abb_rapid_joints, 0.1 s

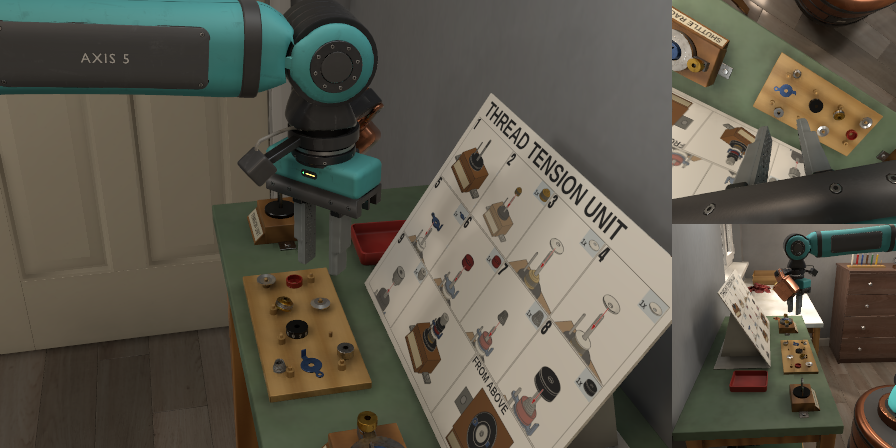R joints -19 -3 98 0 85 -42, 599 188 156, 0 0 -100, -87 48 0, 29. Camera 664 -533 616, -6 86 -50, 100 8 2
MoveAbsJ [-19.3,-2.7,97.8,-0.3,84.8,-41.7], vmax, fine, tool0;
g_MoveTo 28.6;

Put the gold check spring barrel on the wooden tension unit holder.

MoveAbsJ [-22.8,-3.2,100.7,-0.3,82.5,-50.7], vmax, fine, tool0;
